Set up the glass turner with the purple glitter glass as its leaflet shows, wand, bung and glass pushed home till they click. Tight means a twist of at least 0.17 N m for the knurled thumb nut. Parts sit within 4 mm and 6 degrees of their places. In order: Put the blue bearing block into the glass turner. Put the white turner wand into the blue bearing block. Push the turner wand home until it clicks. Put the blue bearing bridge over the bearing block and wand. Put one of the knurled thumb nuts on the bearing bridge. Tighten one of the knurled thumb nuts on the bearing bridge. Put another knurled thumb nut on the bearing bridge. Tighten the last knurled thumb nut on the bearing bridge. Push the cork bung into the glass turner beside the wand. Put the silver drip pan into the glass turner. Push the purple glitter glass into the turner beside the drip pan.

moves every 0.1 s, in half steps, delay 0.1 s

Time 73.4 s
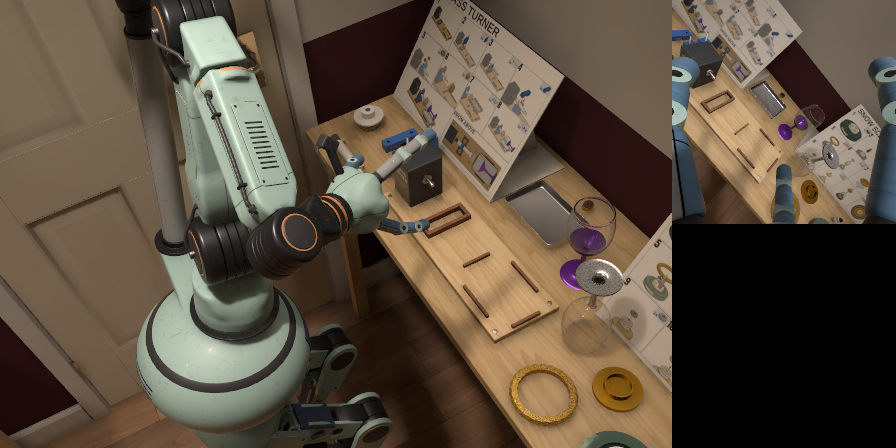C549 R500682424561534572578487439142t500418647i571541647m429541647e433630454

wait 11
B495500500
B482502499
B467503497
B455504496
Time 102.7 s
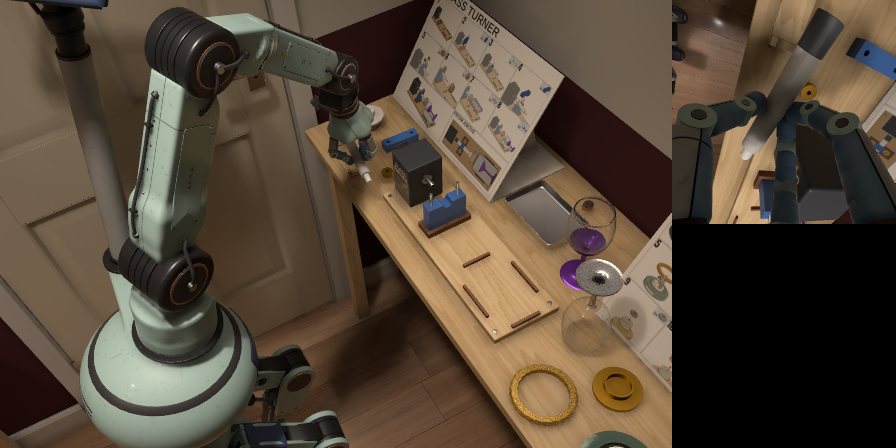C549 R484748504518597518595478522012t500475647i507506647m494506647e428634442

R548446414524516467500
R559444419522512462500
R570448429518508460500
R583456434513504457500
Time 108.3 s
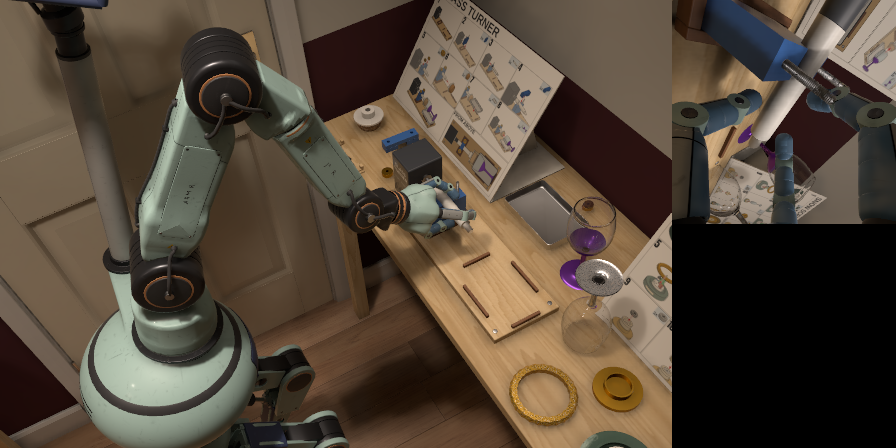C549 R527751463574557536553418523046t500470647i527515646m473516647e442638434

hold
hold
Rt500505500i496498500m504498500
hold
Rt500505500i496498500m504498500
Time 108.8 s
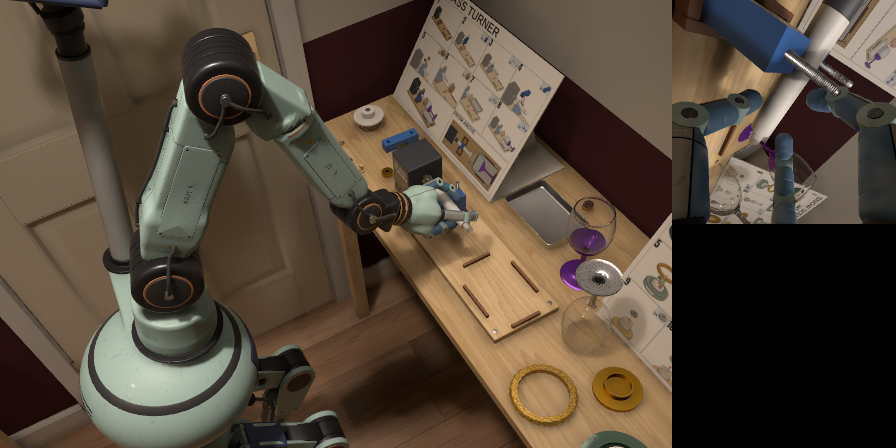C549 R527751462574557536553418523040t500473647i524514646m475514647e442638434

Rt500505500i496498500m504497500
Rt500499500i496498500m504497500
Rt500499500i496498500m504497500
R500500500i496498500m504498500
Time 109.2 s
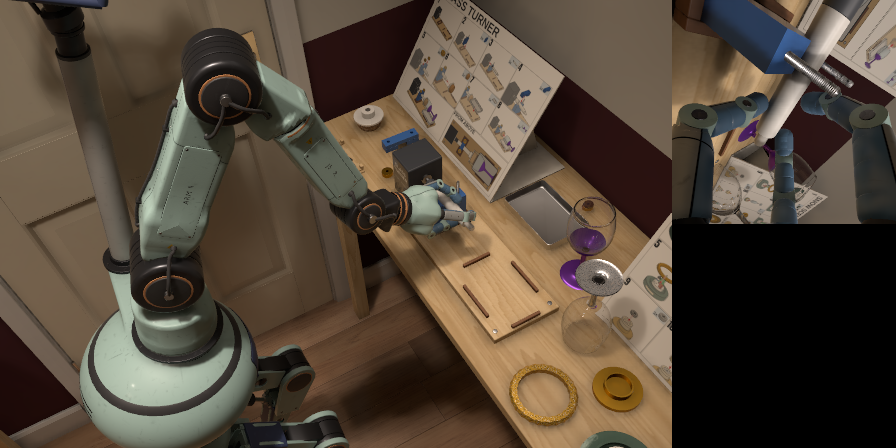C549 R527751462574557536553418523032t500474647i520512646m480511647e442638434

Ri496497500m505498500
Ri496497500m505498500
Ri496497500m505497500
Ri496498500m505497500
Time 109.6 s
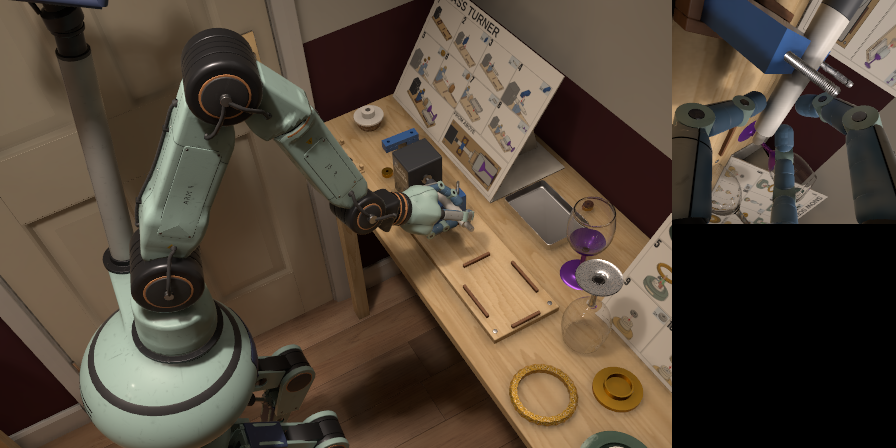C549 R527751462574557536553418523025t500474647i516509647m485509647e442638434

Ri496498500m505497500
Ri496497500m505497500
Ri495497500m505496500
Ri500500499m506496499
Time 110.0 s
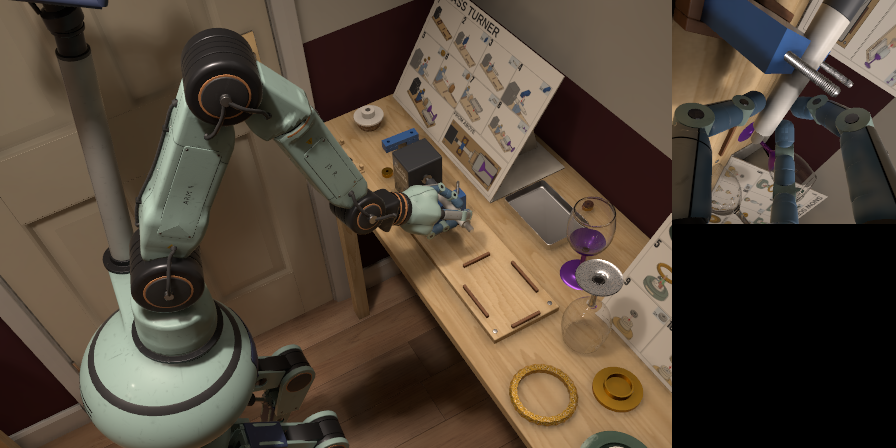C549 R527751462574557536552418523020t500473647i512507647m489507648e442638434

Ri501500499m507495498
Rm507495498
Rt500510496i488493494m512492492
Rt500519492i478487487m521486484
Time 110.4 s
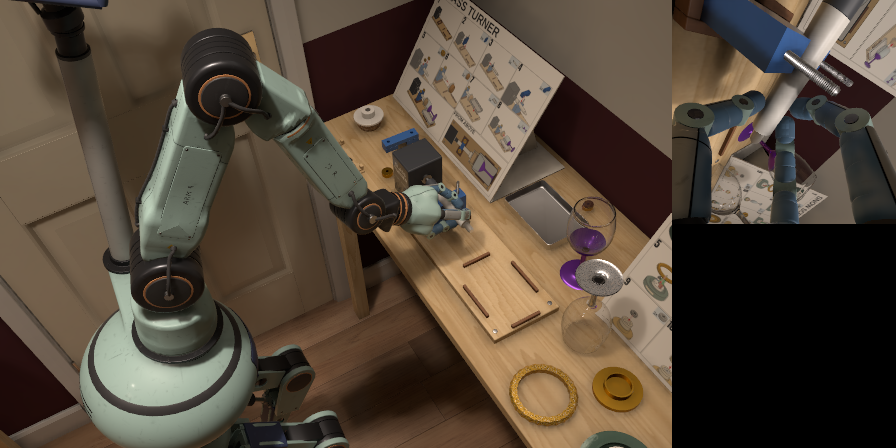C549 R527751462574557536552418523017t500473647i511507646m493506648e442638434

Rt500525488i472484480m527483476
Ri477485482m524483479
R498500504t500523489
R496498509
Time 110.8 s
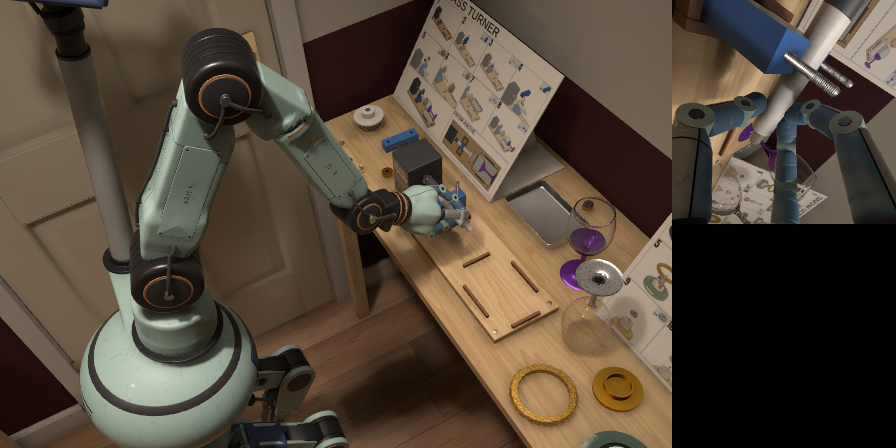C549 R527751462574557536553418523011t500475646i506505644m496505646e442638434

R496498509
R496500509
R496500509
R495500511
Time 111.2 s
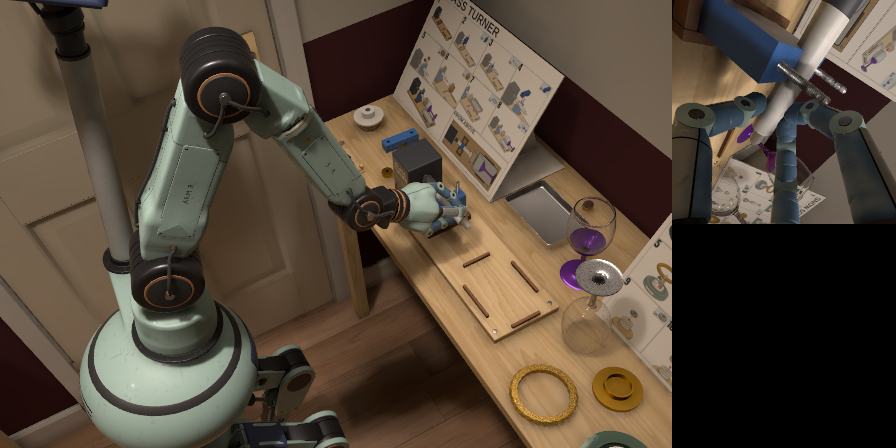C549 R526751464574557536553418523010t500475646i506505644m496505646e442638435

R493500515
R493500516
R492500518
hold
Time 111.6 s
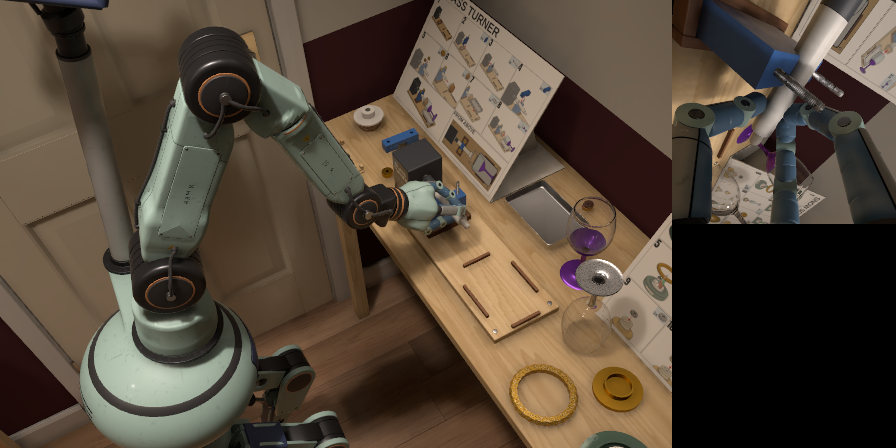C549 R526751465574557535552418523010t500475646i505505644m495505646e441638435

R493500516
hold
hold
R495502515
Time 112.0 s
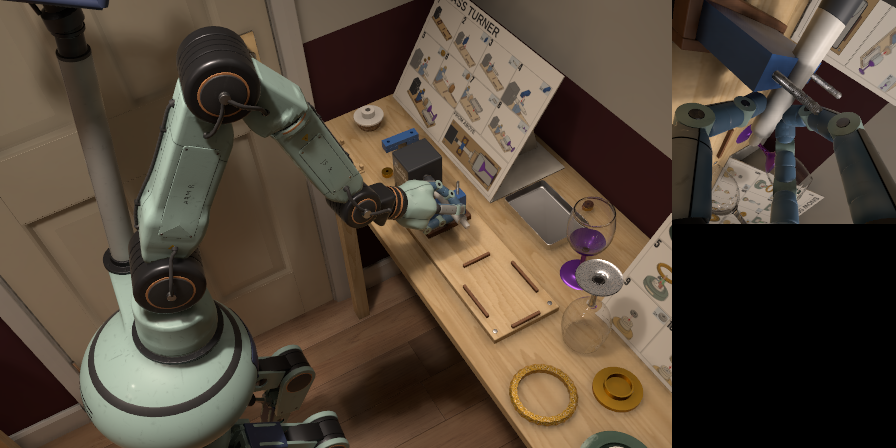C549 R526751465574557535552418523010t500475646i504505643m494505646e441638435

R496502514
R499502506
R503502499
R504502495
R506502492
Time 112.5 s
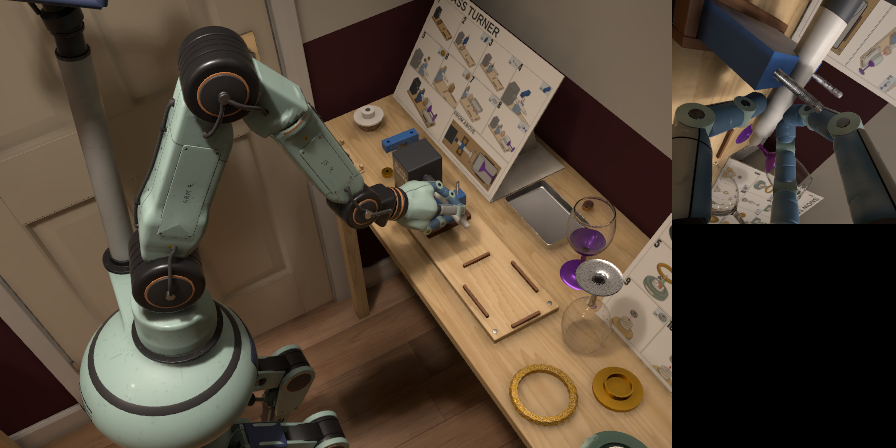C549 R526751465574557536552418524010t500475646i505505644m495505646e442638435

hold
Rm524484479
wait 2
R503502499
R502502501
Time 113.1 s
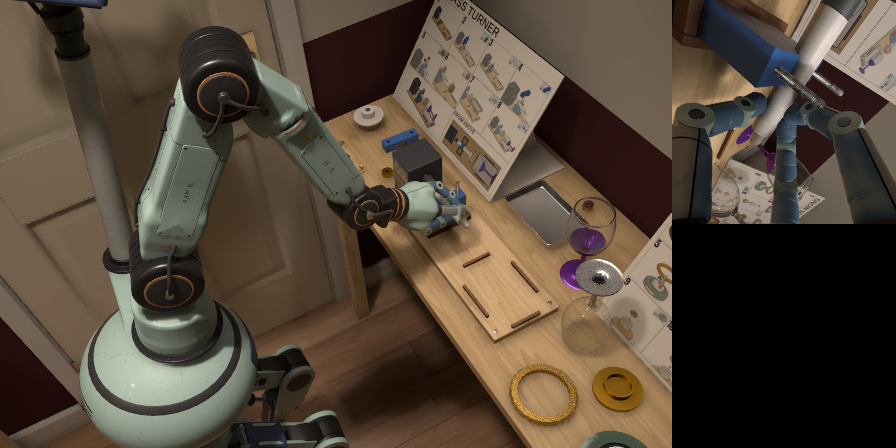C549 R526751465573557536553418523010t500475646i506505644m495505646e442638435

hold
hold
R500500500
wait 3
Rt500514494i486491490m515490489
Rt500502499i497498498m503498498
Rt500498500i501501500m499501500
Rt500497500i504502500m496502500
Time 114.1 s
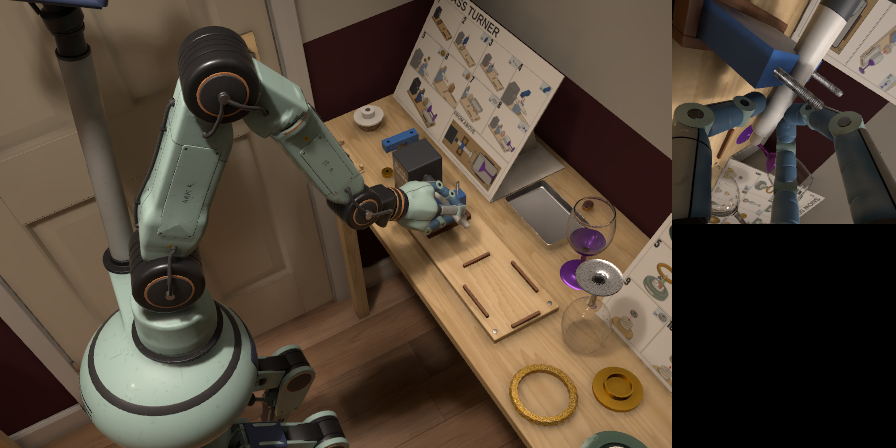C549 R526751465574557536553418523013t500473646i506506645m494506646e441638435

Rt500493500i511505501m490505500
Rt500485499i520509501m478510500
Rt500489500i519509502m479510500
Rt500497500m486506500
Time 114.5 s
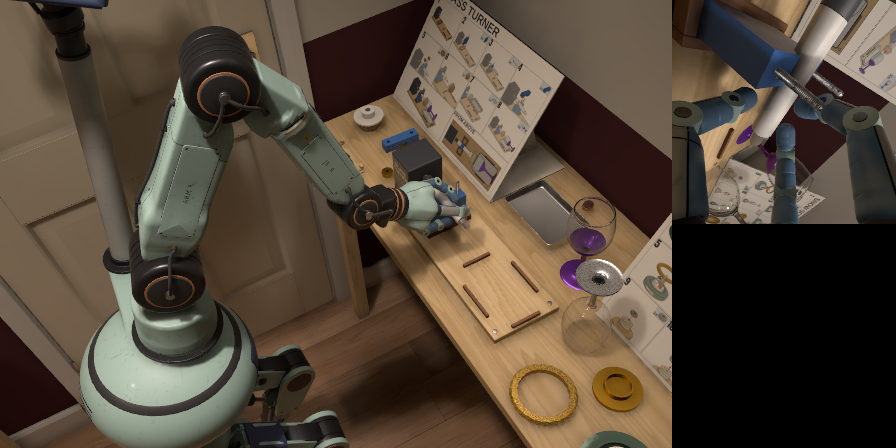C549 R526751465574557536553418523046t500461646i522513646m477514646e442638435

Rt500506501
Rt500507500
hold
hold
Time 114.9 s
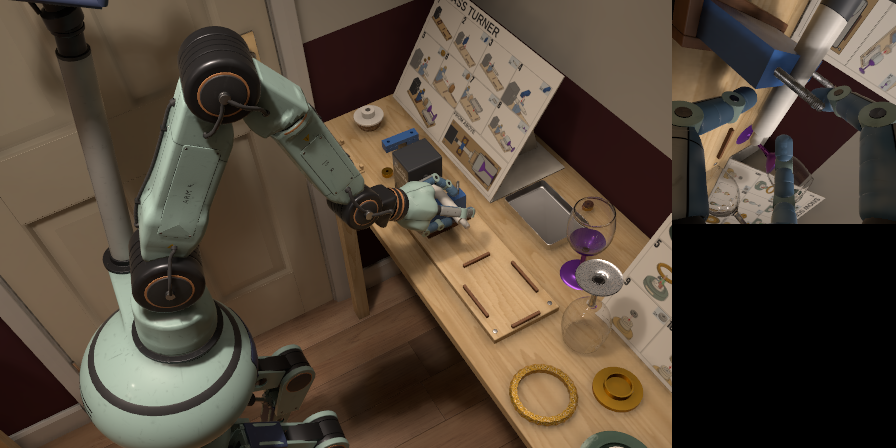C549 R526751465574557536553418523050t500467646i528516646m471516646e442638435

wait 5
R499500497
hold
R500500500
hold
R500500500
R493488497
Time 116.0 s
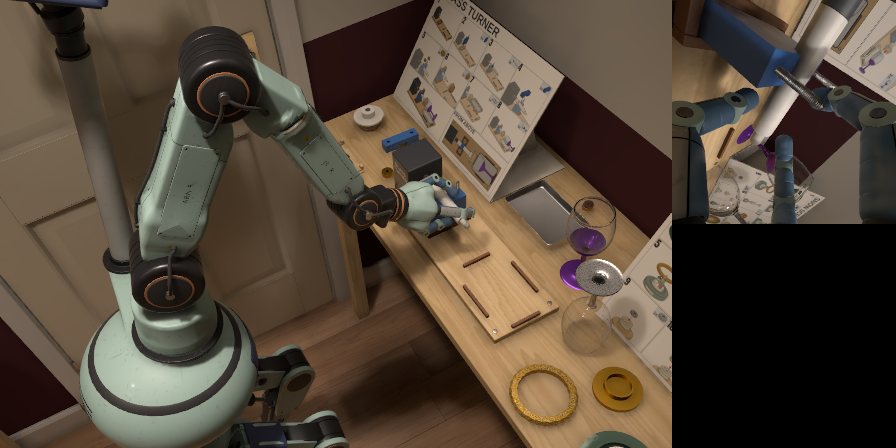C549 R526751465574557536553418523050t500467646i528516646m471516646e441638435

R484472493
R488454492494502499500
R502442496486502498500
R519436522478498499500
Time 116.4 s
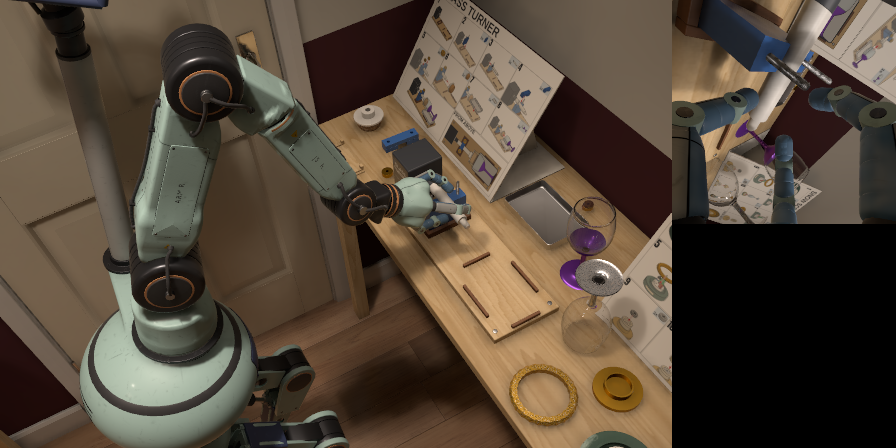C549 R524742463574558533552419527050t500467646i528516646m471516646e431633433

R530432551475492502500t500501500i499500500m501500500
R524436581477484507500t500503499i496498499m504498499
R513446601478474514500t500501500i499500500m501500500
R501464604479468517500t500503499i496497499m503498499
